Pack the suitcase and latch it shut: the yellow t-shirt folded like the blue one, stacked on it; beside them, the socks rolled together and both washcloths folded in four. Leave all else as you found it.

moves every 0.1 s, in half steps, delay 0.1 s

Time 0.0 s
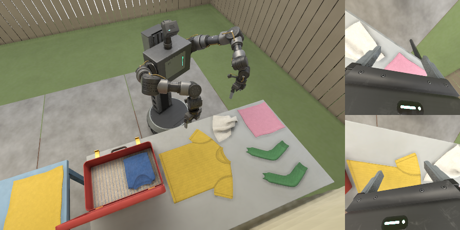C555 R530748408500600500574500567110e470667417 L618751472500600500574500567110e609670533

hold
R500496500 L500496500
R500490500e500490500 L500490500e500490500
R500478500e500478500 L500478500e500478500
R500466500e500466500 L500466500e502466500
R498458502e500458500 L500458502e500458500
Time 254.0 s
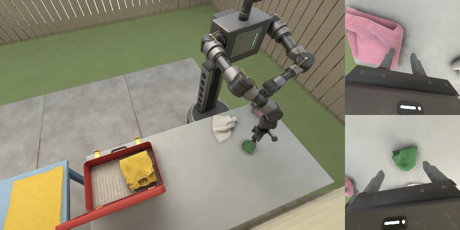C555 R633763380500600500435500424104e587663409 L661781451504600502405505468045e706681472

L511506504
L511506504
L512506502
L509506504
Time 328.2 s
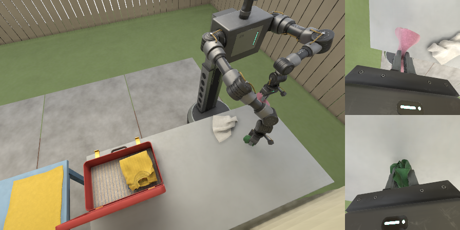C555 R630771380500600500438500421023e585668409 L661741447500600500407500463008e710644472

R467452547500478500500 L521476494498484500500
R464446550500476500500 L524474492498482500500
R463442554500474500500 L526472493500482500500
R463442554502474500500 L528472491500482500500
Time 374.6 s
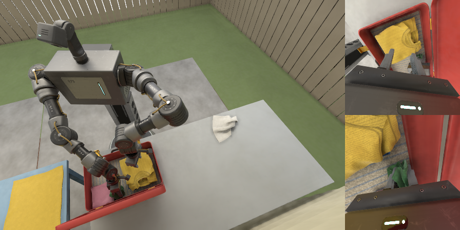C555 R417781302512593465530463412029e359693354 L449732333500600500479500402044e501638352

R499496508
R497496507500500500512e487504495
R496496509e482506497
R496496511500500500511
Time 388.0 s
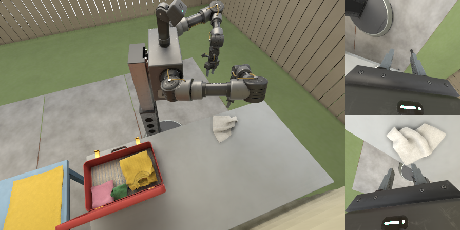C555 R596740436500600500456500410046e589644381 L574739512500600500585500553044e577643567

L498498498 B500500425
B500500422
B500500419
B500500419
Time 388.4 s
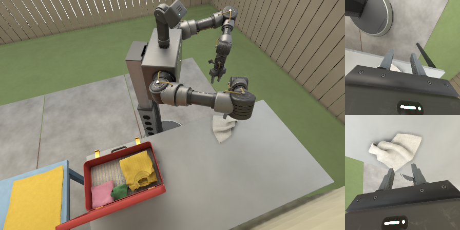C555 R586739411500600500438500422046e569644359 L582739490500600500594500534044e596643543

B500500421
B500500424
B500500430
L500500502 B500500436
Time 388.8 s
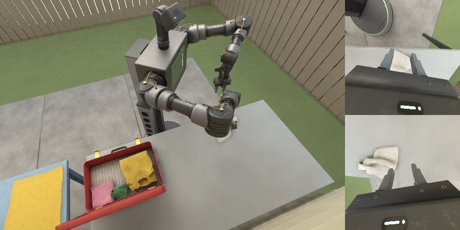C555 R571739387500600501422500438046e542644341 L585739465500600500599500512044e611643513

B500500445
B500500455
B500500465
L501500504 B500500477
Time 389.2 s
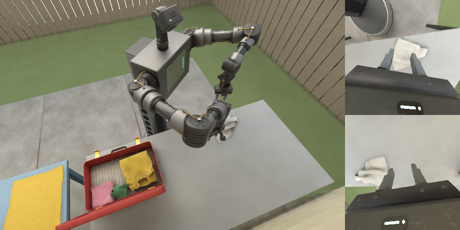C555 R557739373500600501413500452046e521644332 L583739448500600500600500495044e617643490

R502500502 B500500490
R504500503 L501500504
hold
hold
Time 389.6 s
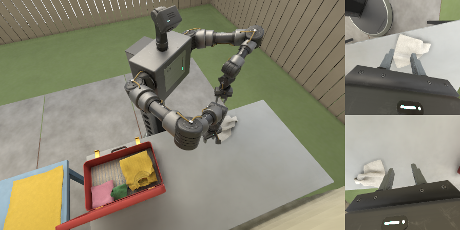C555 R553739370500600501410500455046e515644330 L582739444500600500600500491044e618643485

hold
hold
R507506505 L498504500
R517512515 L498508500
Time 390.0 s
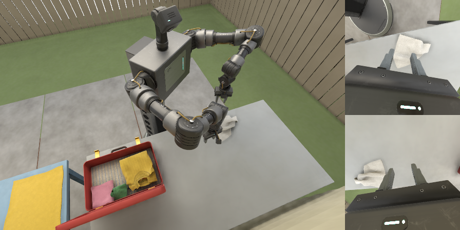C555 R553739370500600500411500455046e516644330 L582739444500600500600500491044e618643485

R528522526 L498516500
R537530531500502500500 L498524500
R542540536 L496534497500502500500
R546546537500502500500 L496540497
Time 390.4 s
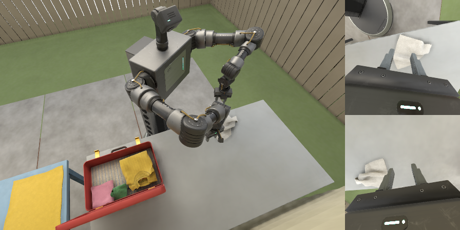C555 R559744375500600501410500456046e523649336 L582743444500600500600500491044e618647483

R546550537 L494544497500502500500
R544552537498502498500 L496548497
R540554534498504498500 L494552499500502500500
R539556532 L494554499
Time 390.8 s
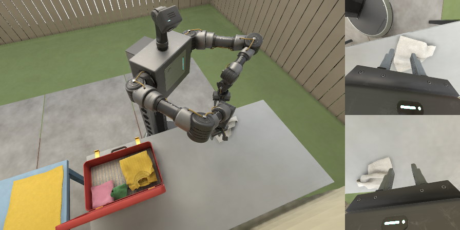C555 R568755382500600500410500457046e531658346 L581752443500600500599500490044e618656481

R536556527 L494556497500502500500
R534558525 L496558497e494546489
R530562522 L496564497500502500500e492550488
R529562520 L494570497e492550488
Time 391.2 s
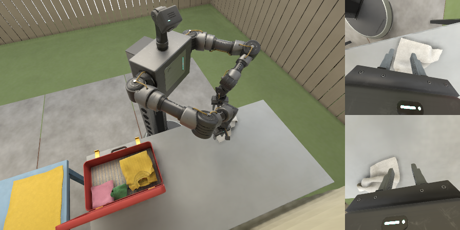C555 R576767388500600500409500458046e537667354 L580764442500600500599500489044e617665479

R523558517 L494570497500502500500e491556492
R518552512 L496562499e493548497
R512542510 L498548500e494540501
R509530506 L498534500
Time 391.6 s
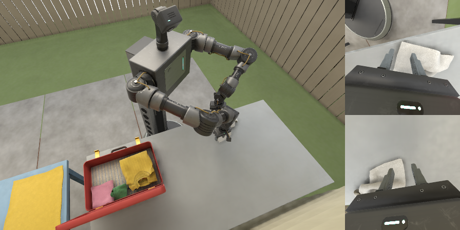C555 R580777391500600500409500458046e539674360 L579776442500600501599500487044e616674478

R506516503 L498518500
hold
hold
hold
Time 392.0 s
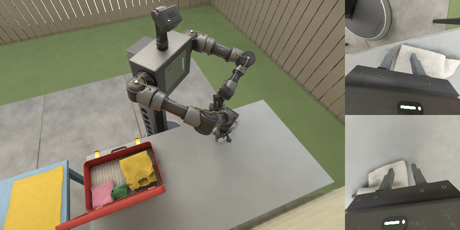C555 R581781391500600500409500458046e539677363 L579781442500600500599500487044e615678478

R500504500500502500500 L500506500
R500516500 L498518498498502500500
R498526500 L498526500
R500526498 L498526500
R500520498 L498520500
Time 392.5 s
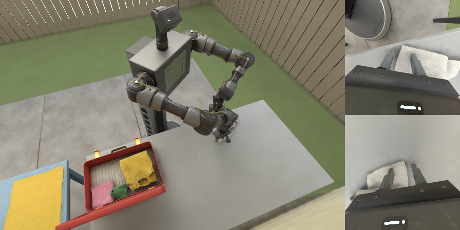C555 R581785391500600500409500459046e539680364 L579785442500600499599500486044e614681478

R500512498 L500512500
R498508498
L500506500
R500506500
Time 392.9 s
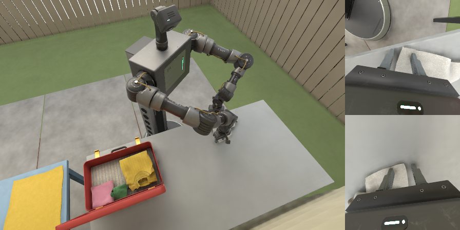C555 R581786391501600500409501459047e539681364 L579786442501600499599499487044e614682478

hold
hold
hold
R500504500500500502494 L500504500502500502495
R502504500 L502504500
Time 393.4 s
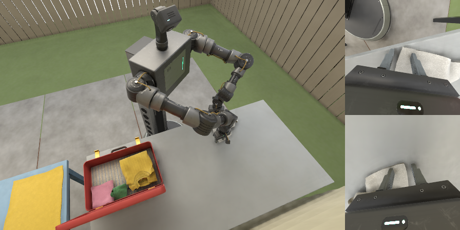C555 R581786391501600500409501459046e539681364 L579786442501600500599499487044e614682478

R504506501500500502489 L504504499500500502490
R504504501 L504504499
R502504500500500502495 L504504501500500502495
R504506501 L506504499
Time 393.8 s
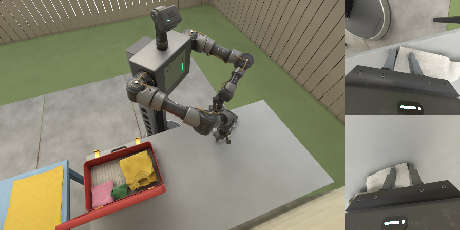C555 R582786392501600500409501459030e539681365 L580786442501600499599499487029e614682478

R506506501500500502495 L506506499502500502495
L506506499
R504504501500500502495 L506504501500500500495
R506506501 L508504500
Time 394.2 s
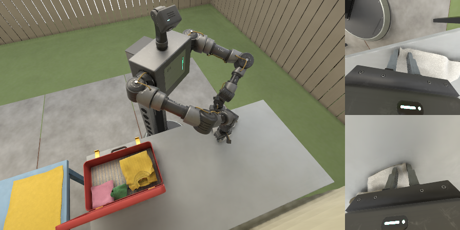C555 R583786392500600500409500459020e540681366 L581786441500600500599500487019e614681479

R506506501500500500495 L506506499500500500496
R506504503 L506506499
R504504503500500500495 L506504499500500502495
R506506503 L508504500
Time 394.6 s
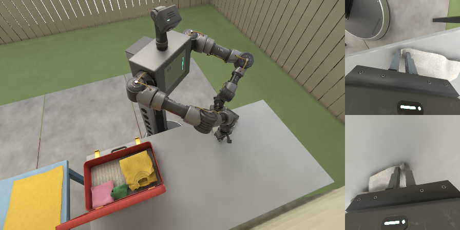C555 R584786392501600500409501459010e540681367 L581786441500600500599499487010e615681479

R506506501500500502497 L508504501500500500497
R506506501 L506506501
R504504501 L506506501
R506506503 L508504500
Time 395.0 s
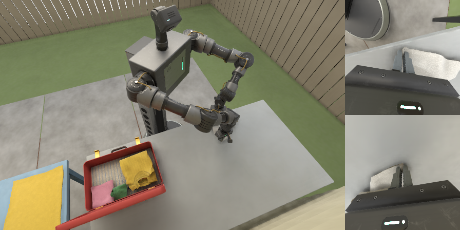C555 R584786393500600500409500459006e541682368 L582786441501600499599499486006e615681479

hold
hold
L504506501
hold
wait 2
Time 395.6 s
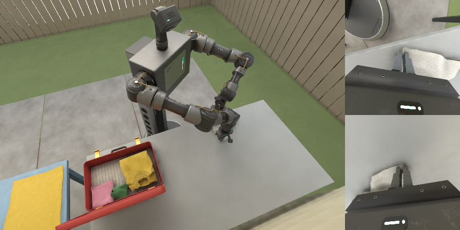C555 R585786393500600500409500459006e541682369 L583786441501600499599499486006e615681480

L502504500
hold
hold
L502506500
R500504500
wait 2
R502494500500504500500 L504494503
R502482498500508500500 L504482503
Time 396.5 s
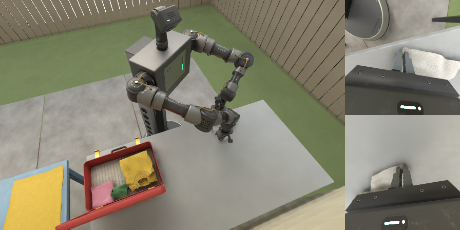C555 R585786393500600500409500460006e541681369 L583786441501600500599499486005e615681480

R501464496500512500500 L501466504
R499448494500516500500 L497450504502502502500
R495436493500522500500 L497438504
R493432493502524500500 L498432502
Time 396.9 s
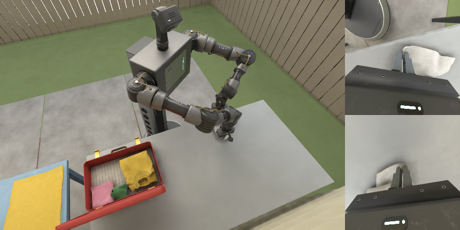C555 R585776392500600500405500470005e540676364 L583777442500600500599500486005e617674481

R492434490502524500500 L500432500500502500500
R490436490500524500500 L500434498500506500500e505442497
R484436489500526502500 L498436498502508500500
R476436489500526502500e484456466 L497438493502510500495
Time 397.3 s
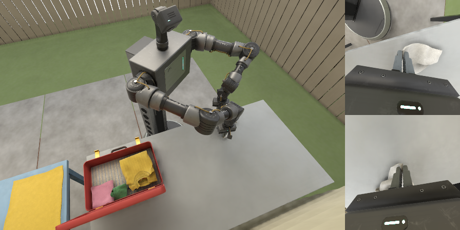C555 R583763390500600500401500487005e538668358 L583763442500600500598500482005e618663481

R468438486500526500500e484442465 L496438489500510500500
R460440484500526500500e479444459 L495440485500512500500
R454442483502526500500e475446459 L495442483500512500500
R453444481502526502500e472442462 L493446480502512500500
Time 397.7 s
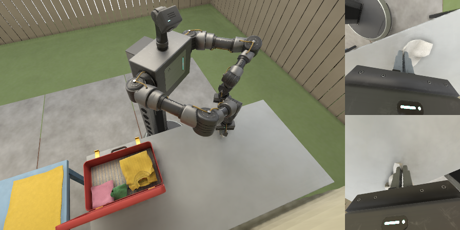C555 R577752387501600500400501503005e535659352 L582752440500600500597500476003e618655480

R451448481500526502500e470448462 L494446479500512500500
R448454482500526502500e468460464 L492452480500512500500
R452450483502526502500e467448467 L492450478500514502500
R450454485502526502500e468446474 L488456479502518502500
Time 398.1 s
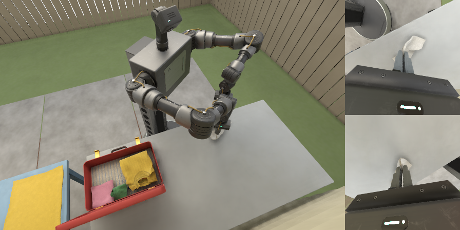C555 R567741384500600500402500521005e529649344 L581741435500600500595500468003e616646478

R448456486501526504500 L488456477504520503500
R447458488503524505500 L486458477504520503500
R445460488503524505500 L485460473503520505500
R443462487503526505500e462458477 L481462472501520504500
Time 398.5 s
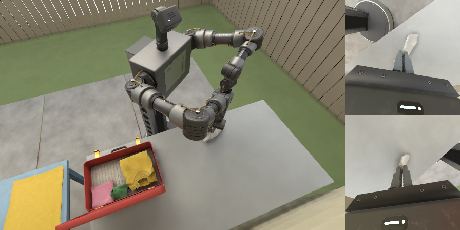C555 R555732381498600502408497540005e520639336 L578732430497600502589504454003e613638473

R443462489501526504500e461448480 L479464472501522504500
R439462491501526504500e457456478 L477462469502522502500
R436466492503526505500e454472473 L476464467502520502500
R437468490503524505500 L474468465501520504500
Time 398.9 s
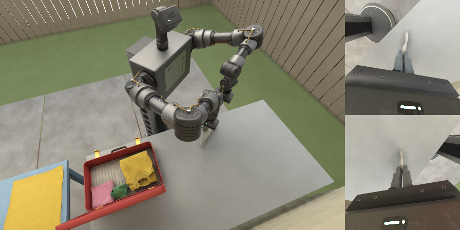C555 R544725379497600503416495554005e514632333 L574725425496600504582506443003e610634469

R441472489503522505500 L476474467503520505500
R447476492501520504500 L479478472504518503500
R458484496501516504500 L484484479502512502500
R470490498502510502500 L490488486500508502500
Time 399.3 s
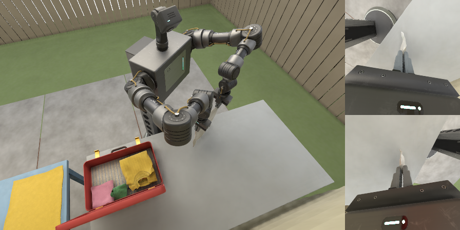C555 R532719377495600506426492567005e503627326 L569719418494600507574509433003e604629462

R486494499502506502500 L495494493
hold
R500500500
hold
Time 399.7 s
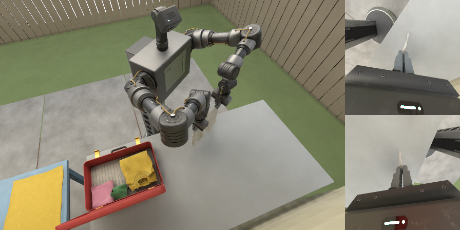C555 R530719377494600507428491569005e501627325 L569719417493600506572509432003e604629461

hold
hold
hold
hold
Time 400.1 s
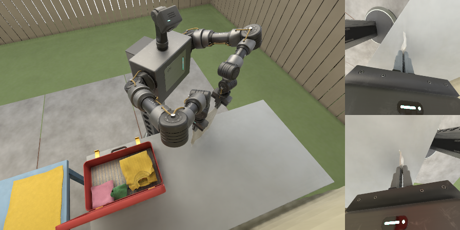C555 R530719377494600507428491569005e502627325 L568719417493600506572509432003e604629461

hold
hold
hold
hold
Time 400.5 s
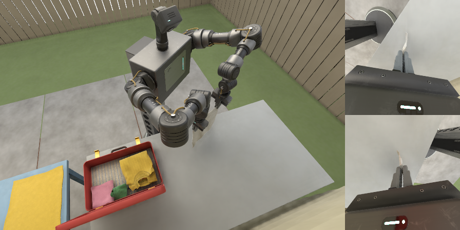C555 R530719377494600507428491569005e502627325 L569719417493600506572509432003e604629461

hold
hold
hold
hold
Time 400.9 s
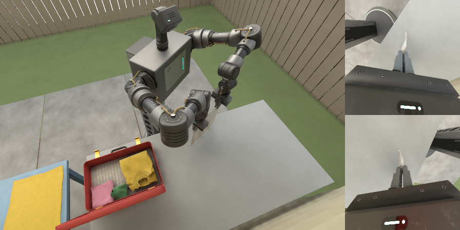C555 R530719377494600507428491569005e502627325 L569719417493600506572509432003e604629462

hold
hold
hold
hold
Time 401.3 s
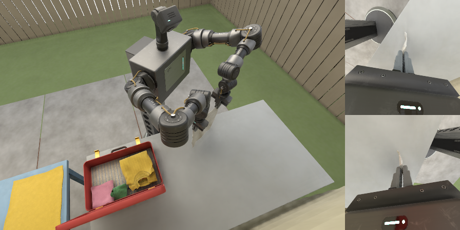C555 R530719377494600507428491569005e502627325 L569719417493600506572509432003e604629462

hold
hold
hold
hold
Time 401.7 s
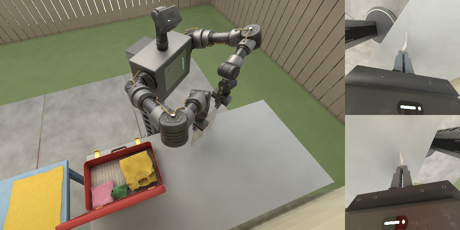C555 R530719377494600507428491569005e502627325 L569719417493600506572509432003e604629462

hold
hold
hold
hold
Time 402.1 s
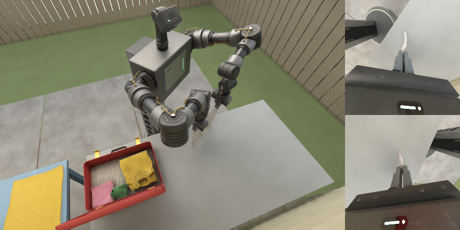C555 R530719377494600507428491569005e502627325 L569719417493600506572509432003e604629462

hold
hold
hold
hold
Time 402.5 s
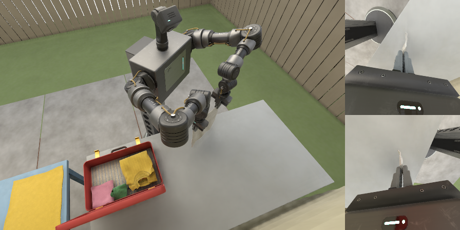C555 R530719377494600507428491569005e502627325 L569719417493600506572509432003e604629462

hold
hold
hold
hold
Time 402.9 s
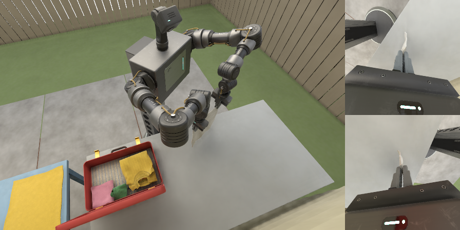C555 R530719377494600507428491569005e502627325 L569719417493600506572509432003e604629462

hold
R490502508500500502500 L490502510502502500500
R480506519502500502500 L478506518
R470510531503500505500 L466510528503502505500
R465514534505500507500 L461514533507500507500
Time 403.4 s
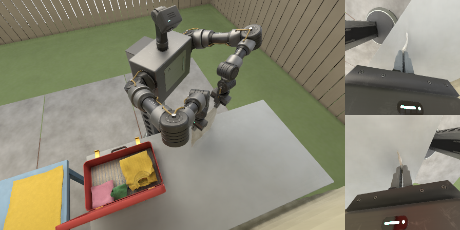C555 R528719378493600507428490569005e502628326 L567719418493599507572510431003e604629461

R470520531507498507500 L468520529507500507500
R480526519507498507500 L481526517507500505500e501516492
R500530498 L500530498
R520534481500500500500 L518534481500500500500
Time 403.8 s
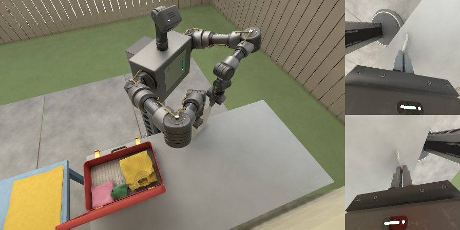C555 R522724384488599511428484568005e505633326 L560724424489599512572516432003e604633460

R535538466 L533538467
R542540461498500498500e501526492 L542540461496502497500
R545540457 L547540458
R543540457496500497500 L544540459496500497500
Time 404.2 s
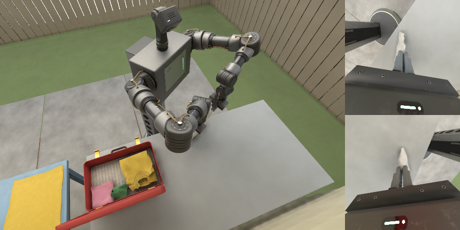C555 R528731379488599511428484568005e506638324 L566731418489599511571515432003e605638458

R540542461495500495500 L540540461496500497500
R537540464495500495500 L537542464495500495500
R537540466495500495500 L535540466495500495500
R535540468495502495500 L535542468495500495500
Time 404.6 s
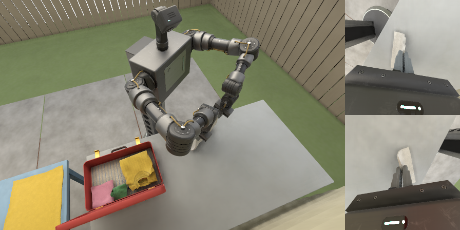C555 R537740370491599508428488568005e507645324 L575740409492599508572512431003e603645454

R535542468495500493500 L535542466495500495500
R535542468 L535542468495500495500
R535542466497500495500 L535542466495500495500
R535542468495500495500e515522509 L535542468495500495500e487522481
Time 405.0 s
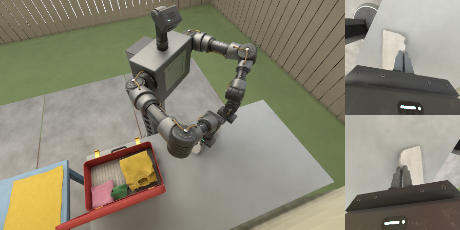C555 R544748364494600506427492568005e508650324 L582748404494600506572508431003e602650451

R535542468495500495500 L535542466495500495500e484526479
R537540466495500493500 L536540468495500493500e487530481
R537540466495502493500 L536540468495502495500e487530481
R535540466495500495500 L537538466495502495500
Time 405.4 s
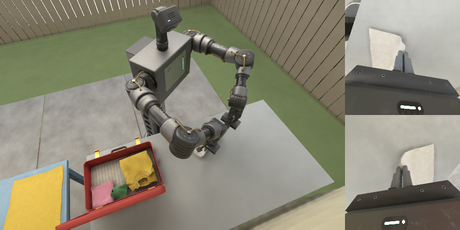C555 R552757356497600502427496569005e511656325 L590757396498600503572504431003e599657446

R537538466495500495500 L535538464493500493500
R537538464493500493500 L537538464493500493500
R538536462491500492500 L538536462491500492500
R537536464491500492500 L540536463491500492500
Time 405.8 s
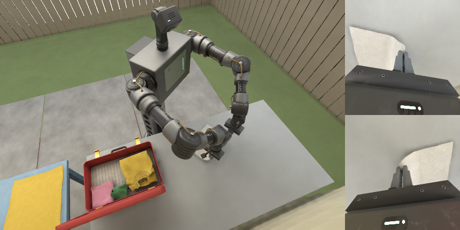C555 R558764350500600499427501569005e513660327 L596764390501600500572499431003e595662443

R540534463492500490500 L540536463492500490500e477548483
R540534463494500491500 L542534463492500490500e473548481
R542532463494500491500 L540534461492500490500e465554479
R540532463491500492500 L540532461492500490500e458556476
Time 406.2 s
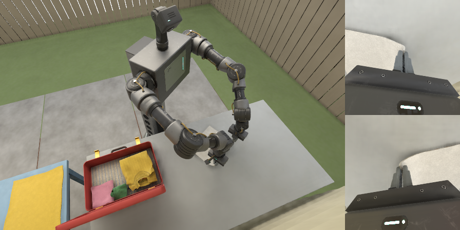C555 R566772342506600494428508568005e516666329 L604772382506600494572492431003e590671439

R537528464491500492500 L535532466493500493500e448554474
R532524469493500493500e508530512 L532526469493500493500
R524518478e499532506 L525520476495500493500
R515512483497500495500e503522505 L518512481495500495500
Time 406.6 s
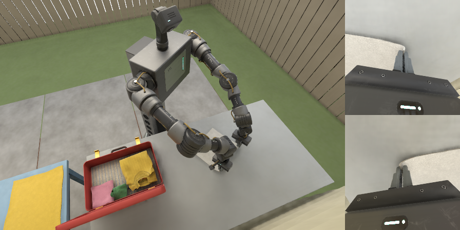C555 R575778334511599489428515568005e519673333 L612778375511599490571485431002e577684432

R508506491
L505500495
R502500502
hold
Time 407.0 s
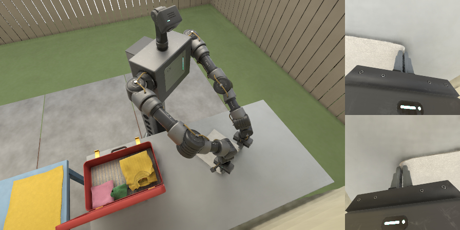C555 R576779333512599488428517568005e519674333 L614779373512599488571483432002e574687431

hold
L500500500
hold
hold
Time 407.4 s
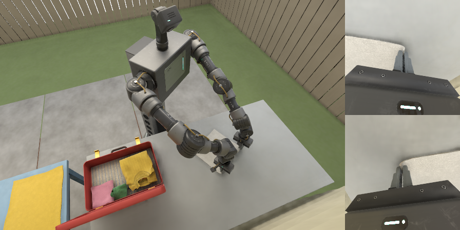C555 R576779333512599488428517568005e519674333 L614779373512599488571483432002e574687431

hold
R498494502 L498496502
R495488503 L497490504
R493480507 L495482507500498498500
